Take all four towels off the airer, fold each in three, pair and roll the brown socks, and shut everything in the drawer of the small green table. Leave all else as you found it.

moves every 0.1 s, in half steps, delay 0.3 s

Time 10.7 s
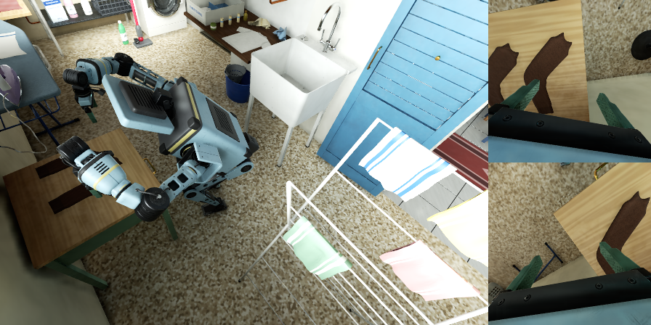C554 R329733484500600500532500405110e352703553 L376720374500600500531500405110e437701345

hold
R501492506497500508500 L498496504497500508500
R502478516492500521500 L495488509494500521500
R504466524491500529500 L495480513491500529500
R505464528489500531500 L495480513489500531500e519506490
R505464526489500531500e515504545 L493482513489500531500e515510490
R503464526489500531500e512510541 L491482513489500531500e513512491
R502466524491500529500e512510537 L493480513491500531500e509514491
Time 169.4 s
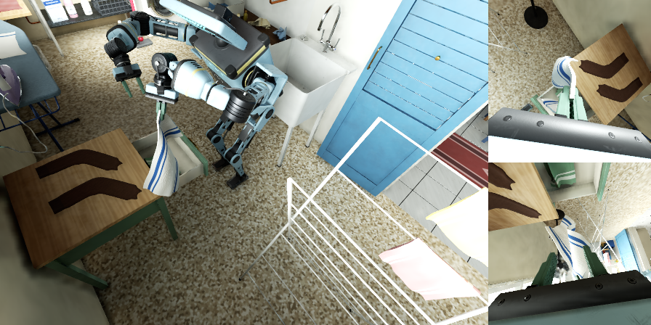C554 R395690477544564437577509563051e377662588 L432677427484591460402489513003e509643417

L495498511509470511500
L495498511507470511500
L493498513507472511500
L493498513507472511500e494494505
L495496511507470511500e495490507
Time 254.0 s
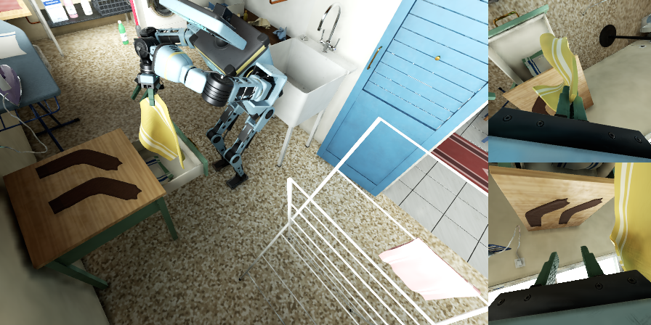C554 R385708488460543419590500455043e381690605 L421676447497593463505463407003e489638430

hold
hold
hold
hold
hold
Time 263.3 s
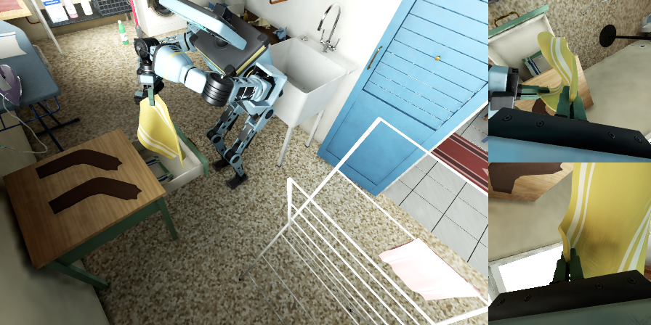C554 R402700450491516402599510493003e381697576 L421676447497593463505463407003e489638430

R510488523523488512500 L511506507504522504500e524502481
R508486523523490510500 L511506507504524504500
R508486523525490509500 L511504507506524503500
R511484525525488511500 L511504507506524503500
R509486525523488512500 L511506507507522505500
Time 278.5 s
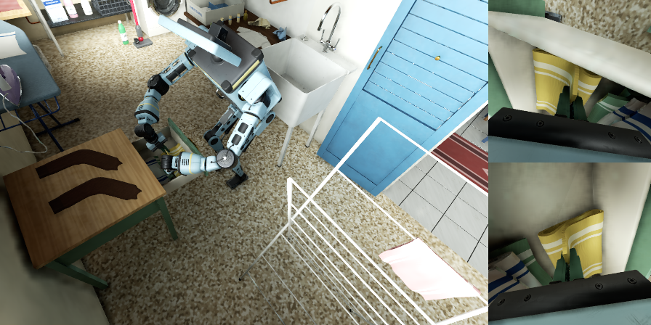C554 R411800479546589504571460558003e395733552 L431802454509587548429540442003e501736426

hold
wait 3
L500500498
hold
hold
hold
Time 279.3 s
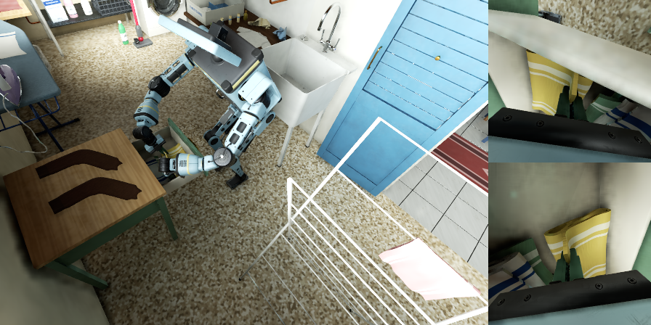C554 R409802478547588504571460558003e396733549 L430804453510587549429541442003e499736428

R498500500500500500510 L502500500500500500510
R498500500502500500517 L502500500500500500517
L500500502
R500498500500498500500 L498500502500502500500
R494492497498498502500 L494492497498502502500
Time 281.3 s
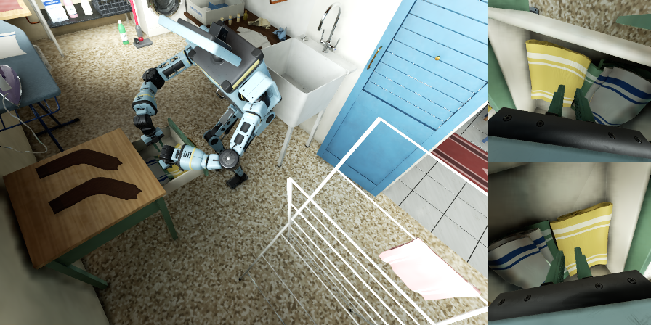C554 R404787475530595490576483562020e388725557 L426789449493594534423517438020e506729419

R531436529 L535432525
R527444529 L534438521
R523446530502500500497e482476522 L534440519
R525446530502500500495e482474520 L534440519500500498495
R527446529 L534440519
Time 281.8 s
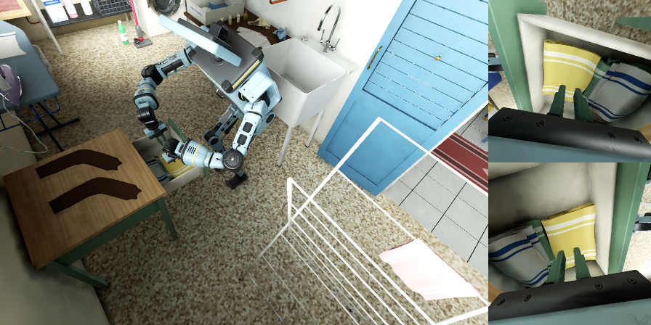C554 R410776480529595490576483562017e385723561 L431778453493594534424516438017e510726416

R521448528 L532444515500500500500
R504460516494504503500 L517460494488500505500
R488474503489510509503 L503476470473498511500
R479478496485514512500 L496486460467498515500e511472487
R477478496485514512500 L496486458467498515503
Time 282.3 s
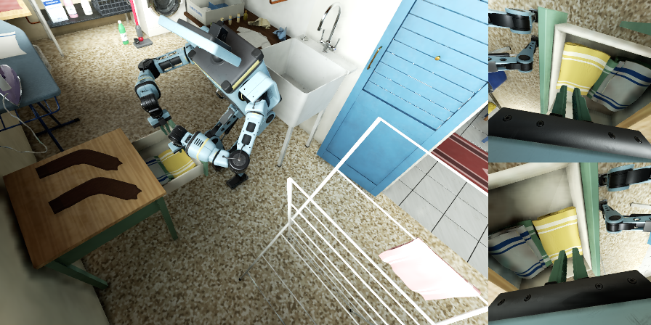C554 R416762487528595490577484562012e381717566 L440763458492594532424515437012e515721412

R477480496485514514500 L498484458467498515500
R477480496485514514503 L498486458465498514500
R478478498487514513500 L498486458465498514500
R478478498485514512500 L496484458465498516500
R477478496485514512500 L496482458465498516500
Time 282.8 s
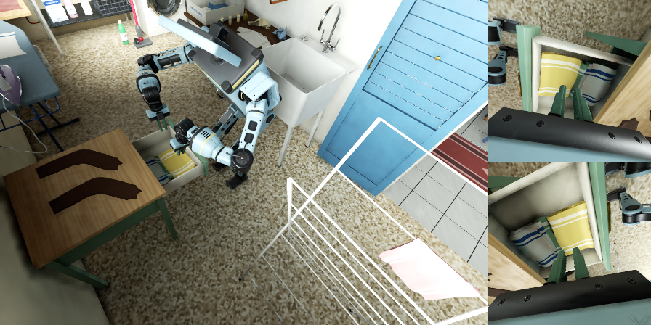C554 R410756487515595474585501553018e379714573 L440758447478598503425485436015e519715408

R478478498487512513503 L498480460465498516503
R478478498485512514500 L498482460467498515500
R480478498485514514500 L498480460467498515500
R480478498485514512500 L498480460465498514500
R476476499485514512503 L498478460465498514500
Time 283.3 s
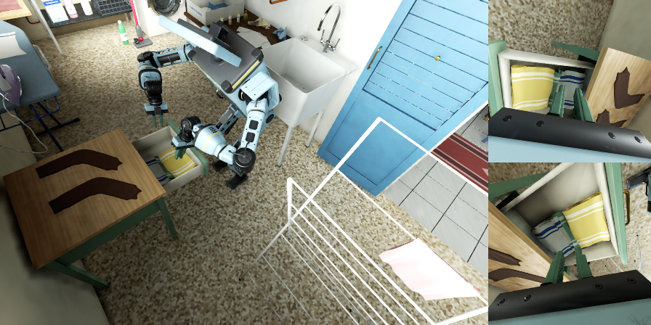C554 R404750486500592461590517541021e378712578 L439753436465589472431455444018e521712407

R476478499485514514500 L498480460465496516500
R478478498487514513500 L498478462467498515504
R478476498487514513500e497490510 L500478462467498515500e510494497
R478476498485514514503 L500478460465498516500
R478476498485514514500 L498478462465498516500
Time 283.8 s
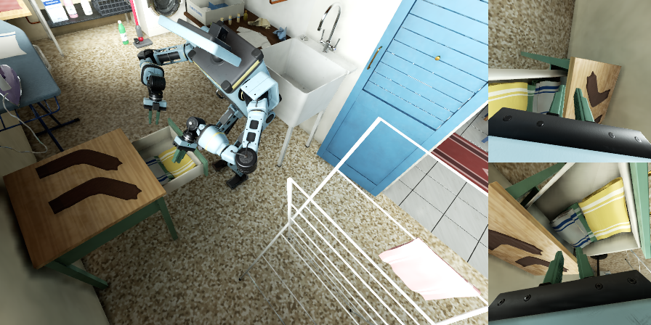C554 R398744486483585450591533525024e377712583 L438748425454570446440430461018e523711406

R480478500485512512500 L498478464465498516500
R478476500485512514500 L500476464465496516500
R478476500485514514503 L500476464467496513503
R478476500485514514500 L500476464467498513500
R480476500487514511500 L504478465465498514500
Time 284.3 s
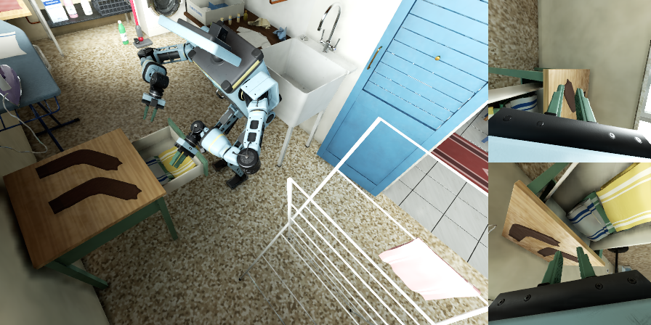C554 R392738486467574442588546508027e377711585 L438742415447542427452413485022e526711406

R486478501488510503500 L519488468468494501500e506496499
R494482501487506495500 L535498470470488487500
R496484502487506491500 L541502472472484481500
R498484502489506491503 L543504471474484479500
R498482500489506491500 L543502471474484479500
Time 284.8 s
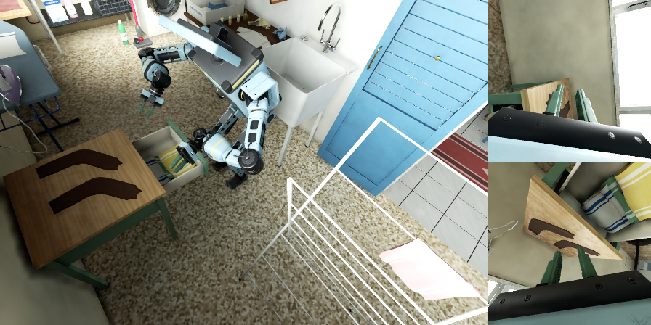C554 R388731486455564438585552492030e377711587 L440736405448515416458410510025e528712406

R500484500489506491500 L543502471472484481500
R498484502489504491500 L541504474472484481500
R498484502489504491500 L541504474474484481500e504496498
R498482500489506491500 L541502474474484481500e508498499
R498482500489506493504 L543500473472484479503e521514504
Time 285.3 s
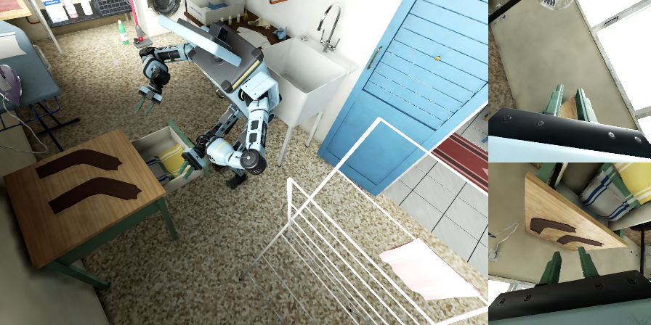C554 R387727486457561434588544482033e378712589 L452737397463500407440424524025e531711406

R498482502489506493500 L543502473472484479500e531526507
R498484502489506491500 L541502474474484481500e533528509
R498484500487504491500 L541500474474484481500e533524509
R498484500487504491500 L542502476472484479500e535526510
R498482502489506491500 L542502476472484479500e535524510
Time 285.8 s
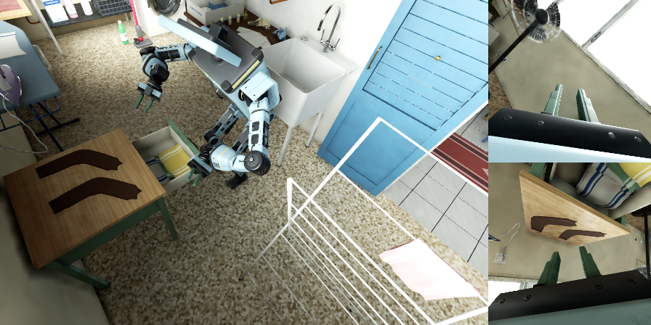C554 R387722487458557430590535474037e378712592 L463738390475482405423444531028e536714406

R498482502489506491503 L542502476472484481500e535522512
R496484502489504491500 L540502476474486481500e533520513
R496484502489504491500 L540502478474486481500e533518513
R498484500489506491500 L540500478472486481500e532518513
R500482500487506491500 L540502478472484479500e532518515
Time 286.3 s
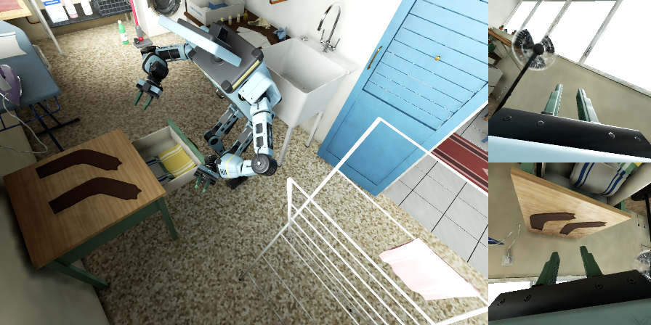C554 R386717487459552425591523466040e378712594 L474738383484462409410468530028e545720409

R500482500487506491500 L540502478474484479500e528516513
R496482502489506491504 L538502478474484481500e528516513
R496484502489504491500 L538502478472486481500e528516515
R498482502489504493500 L538502478472486479500e528514515
R498482502489506493500 L538502478474484479500e526514515
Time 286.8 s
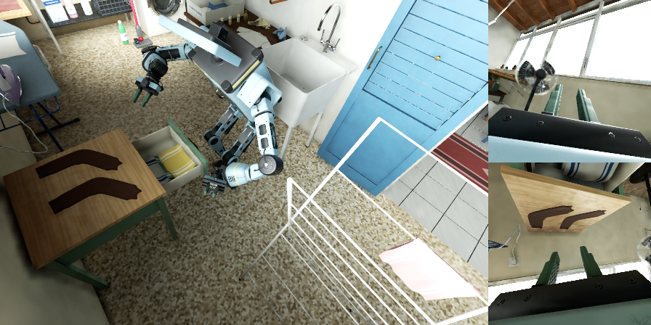C554 R386713487459547422591512460040e379713597 L485739377487442419403492521028e554725412

R498484500489506491500 L536504480476486482500e520514514
R498490500 L523502488485492490500e511508509
hold
hold
L500500500500500500500
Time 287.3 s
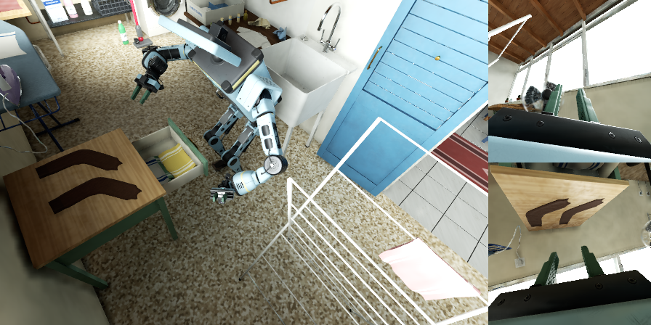C554 R385708488459543419589500455044e379714598 L495739371485427434401513507028e560729416

L500500500 B500500501
B500500506
B500500517
B501500530
B501500541
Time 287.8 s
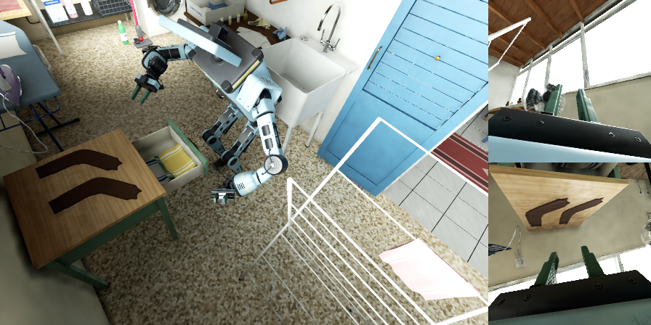C554 R385708488459543419589500455044e379714598 L496739371485426434401514506028e561729417

B501500551
B501500560
B501501567
B501501572
B502500576
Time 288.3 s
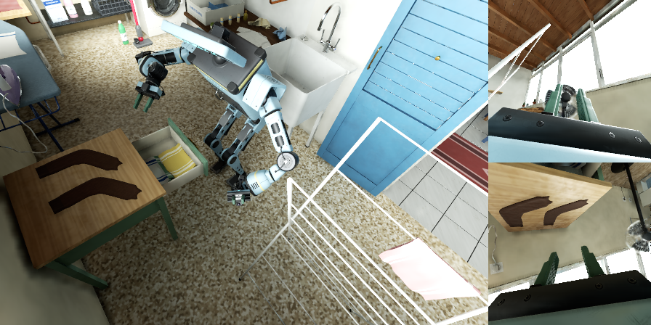C554 R395708470471543414595500468044e374714581 L521739370495426433401514492028e576729423

B502500578
B501500577
B501500574
B501500570
B501500563
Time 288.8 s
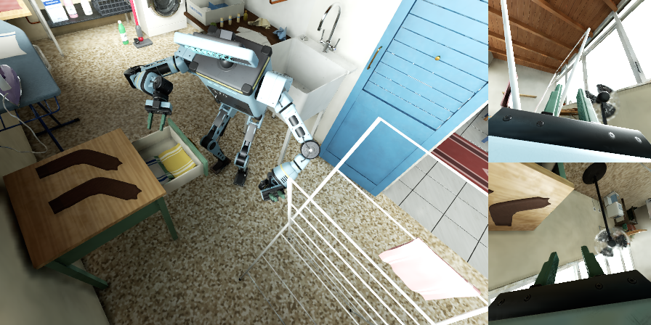C554 R420708439496543410600500496044e370714541 L569739379514426434407514465028e607729445

B501500555
B501500545
B501500534
B501500522
B500500511
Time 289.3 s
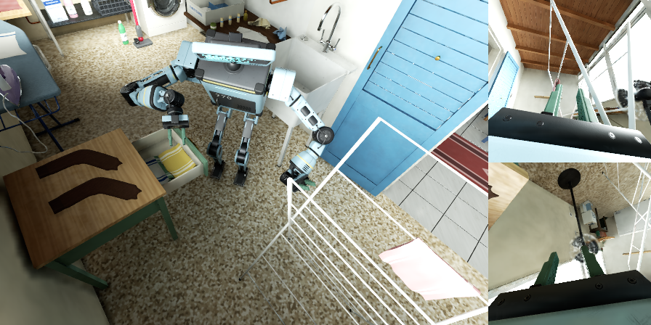C554 R449708420518543411598501520044e375714506 L607739397529426439418514444028e630729471

hold
hold
hold
hold
hold
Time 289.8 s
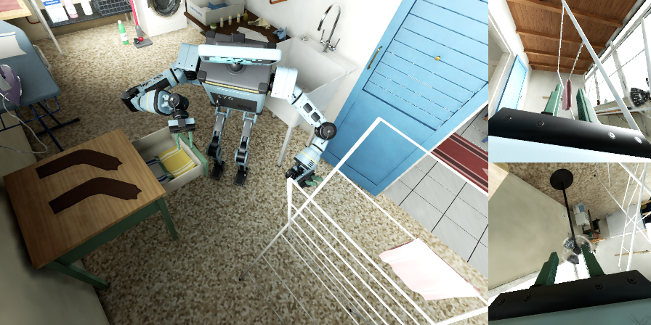C554 R456708417523543412597501525044e379714495 L615739402532426441422514439028e635729480

hold
B502502500
B506506500
B511511500
B516517500
B520522500
B524526499
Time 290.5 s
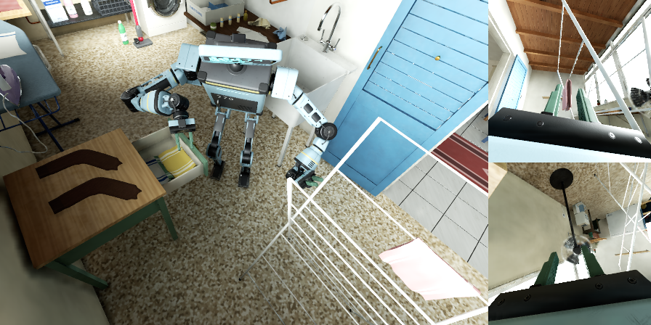C554 R457708415523543412597500525044e379714494 L616739401532426441422514439028e635729479

B528529499
B531531500
B533534500
B535536500
B535537499
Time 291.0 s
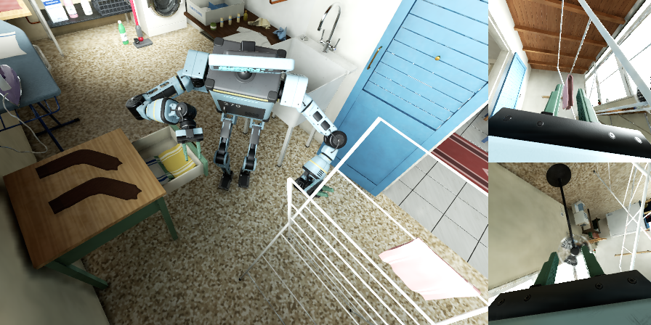C554 R467708400522543412597500525044e389714481 L627739386532426441422514440028e645729465

B535537500
B535536500
B534535500
B532533499
B529530499
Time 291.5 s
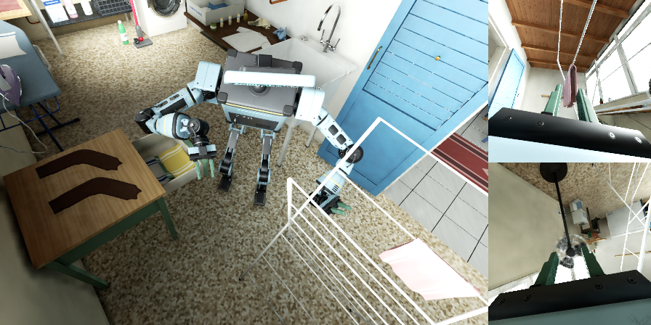C554 R484708378522543412597501525044e405714459 L643739363532426441422514440028e661729443

B525526500
B521522500
B517518500
B513514500
B508509500
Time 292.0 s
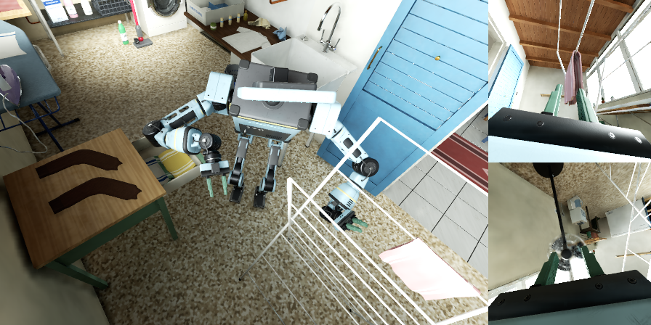C554 R497708360522543412597501525044e419714440 L656739344532426441421514440028e675729423

hold
hold
hold
hold
hold
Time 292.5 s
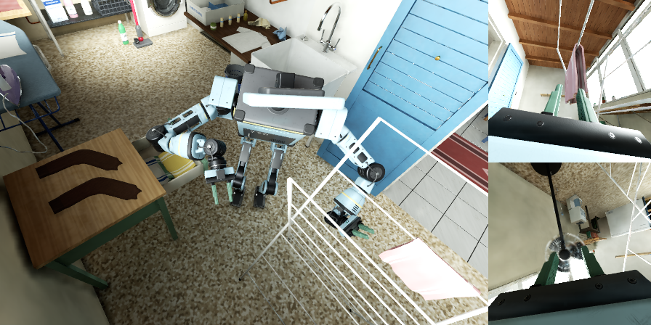C554 R501708354522543412597501525044e424714433 L661739339532426441421514440028e680729416

hold
hold
L504486481
L508472463e500500498
L511464455
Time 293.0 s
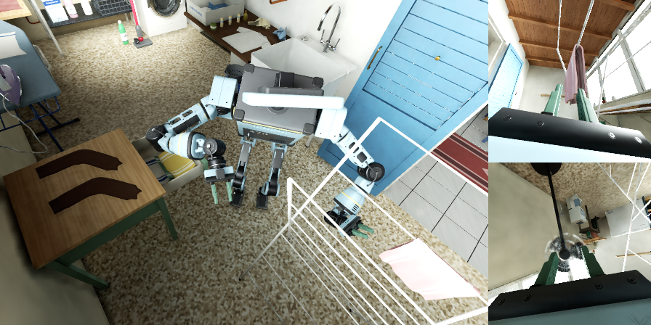C554 R501708354522543412597501525044e424714433 L660739339532426441421514440028e680729416

L509466455
L511464455
L510468459
L505482475
L501494492
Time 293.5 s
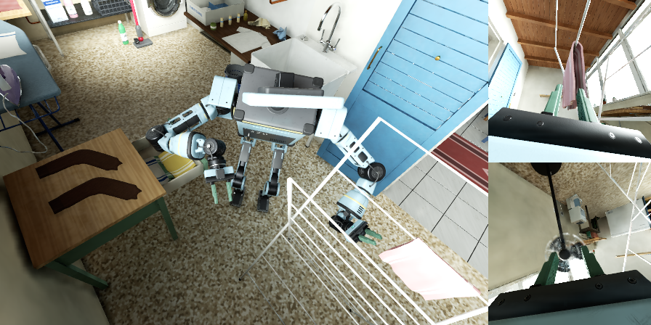C554 R501708354522543412597501525044e424714433 L663731329532426441421514440028e680728415

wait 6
L498500500
hold
hold
hold
L507500491
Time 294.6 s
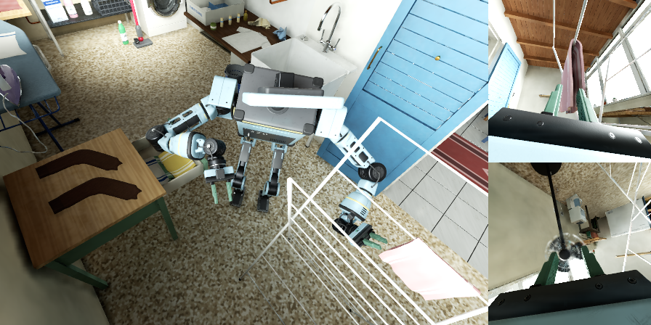C554 R501708354522543412597501525044e424714433 L663728324532426441421514440028e679727413

L512498483
L514498478500500502500
L514498478
L519498474
L523498471
L525498469
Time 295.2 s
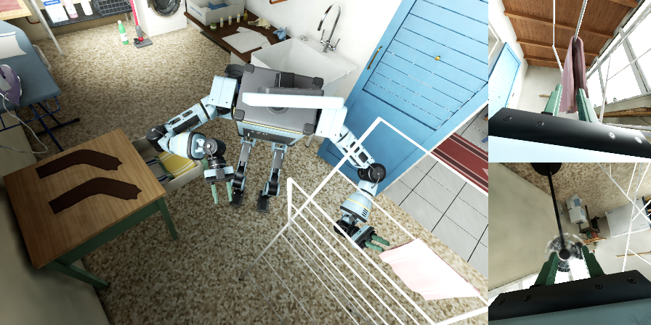C554 R501708354522543412597501525044e424714433 L665728321532426441421514440028e678727412

L525498469
L527498469
L523498473
L514500482
hold
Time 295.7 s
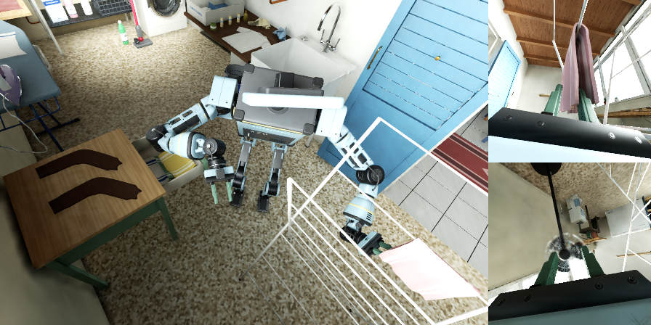C554 R501708354522543412597501525044e424714433 L671727314533426441421514440028e676728409

hold
hold
hold
hold
hold
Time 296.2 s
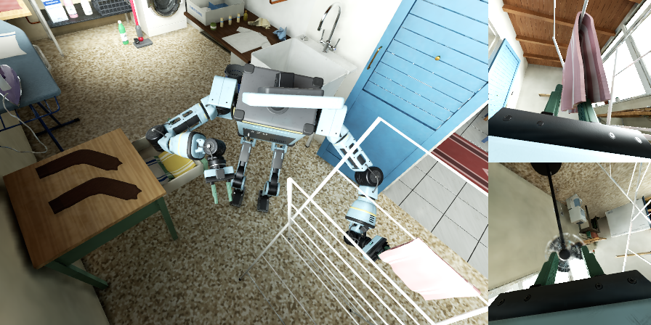C554 R501708354522543412597501525044e424714433 L675727310533426441421513440028e674728407

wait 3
L500500500500498500494
hold
L502500500500500500489
hold
L502500502502500500494
hold
L500500502500500500495
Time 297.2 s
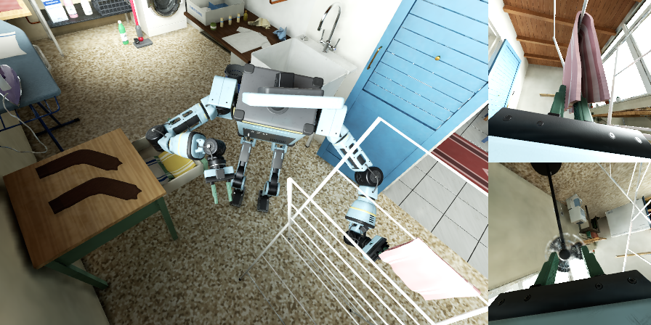C554 R501708354522543412597500525044e424714433 L675727310533426441422514439015e674728407

L500500502
hold
L502500500
hold
hold
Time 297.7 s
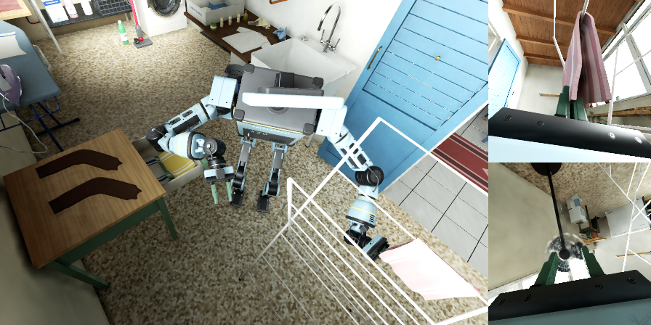C554 R501708354522543412597501525044e424714433 L675727310533427440422514439004e675728407

hold
L516496514499504512500
L531494527497508524500
L538494532495508529500
L536494532495508531500
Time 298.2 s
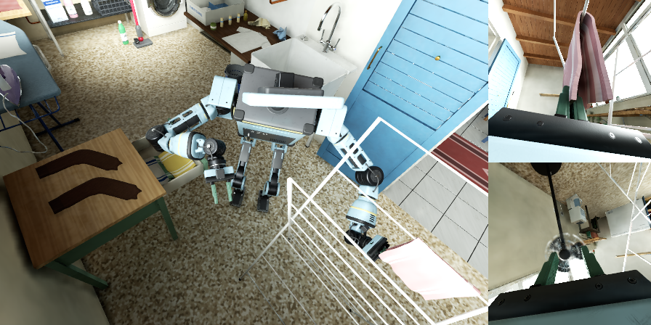C554 R501708354522543412597501525044e424714433 L675727310533427440422514439004e675728407

L535494530495508531500
L535496530497508530500
L533496531499506530500
L531494531499504530500
L529494529499504530500
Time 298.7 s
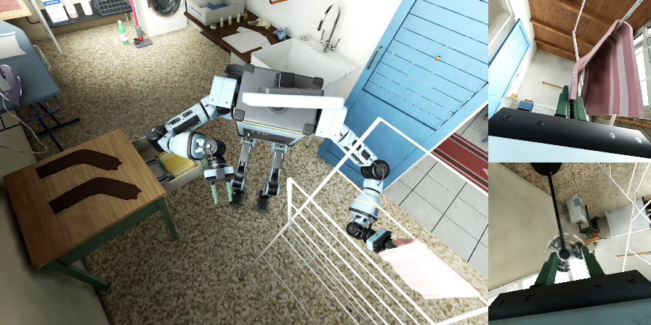C554 R501708354522543412597500525044e424714433 L684725318546435440416491446004e682723415

L529494529499504530500
L529494529499502530500
L529494529499502532500
L527496529501502532500
L527494529501502530500
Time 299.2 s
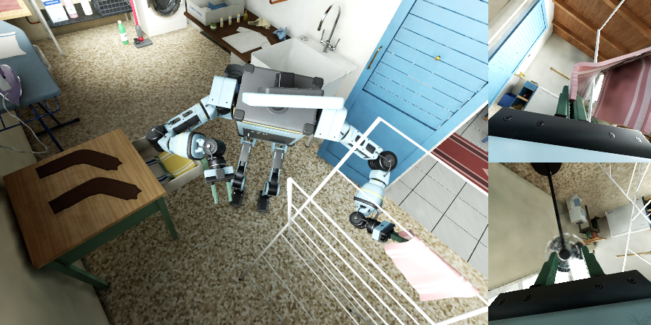C554 R501708354522543412597500525044e424714433 L693724326559450437420468450004e689715422

L527496529501502530500
L527496529499502530500
L525496530499502530500
L525494530499502530500
L524494534497500532500
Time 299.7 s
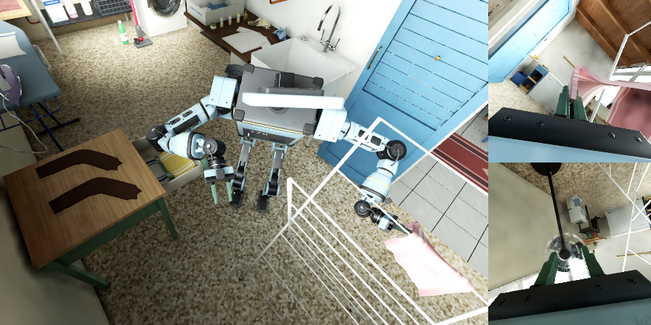C554 R501708354522543412597500525044e424714433 L700723334569469435431447451004e695701428

L522494538495498533500
L522494538496498535500e501440528
L522492536494498535500
L520492536494498535500
L518494538494498535500
